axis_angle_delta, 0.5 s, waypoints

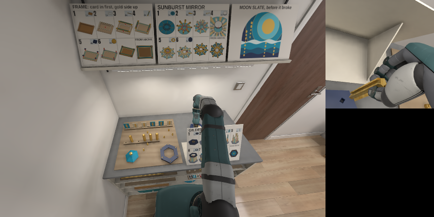R 597 -107 974, 5 -19 -98, -92 38 -12, 4, tips 15 38 123, 23 58 125, 6 57 124. Base. Camera 24 173 1706, 74 1 -68, 1 -100 0

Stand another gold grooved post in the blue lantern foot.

position: 0.6 -2.2 -1.8; rotation: 0.39 0.46 -0.80 1.8; gripper: 0.0; thumb: 0.0 0.7 -0.2; index: -0.1 -0.5 -0.2; middle: 0.0 -0.4 -0.2
base: 0.0 0.0 0.1
